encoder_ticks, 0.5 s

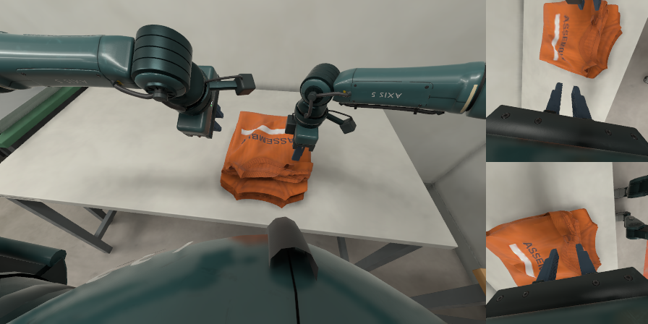R joints 97 21 -109 89 -89 70 -23, 508 -66 978, 12 2 -99, -99 1 -12, 34. L joints 99 47 -90 131 -115 83 -5, 440 131 1106, 56 -7 -82, -83 -1 -56, 19. Torso joints 460. Base. Head 10 50. Camera 105 14 1384, 63 11 -77, 17 -98 0
3154,2288,806,3055,1040,2846,1791,34,3171,2584,1025,3541,740,2997,1991,19,460,0,0,2048,2163,2617

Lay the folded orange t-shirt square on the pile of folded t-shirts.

3114,2258,810,2971,1076,2859,1730,34,3171,2584,1025,3540,741,2996,1990,19,460,0,0,2048,2163,2617
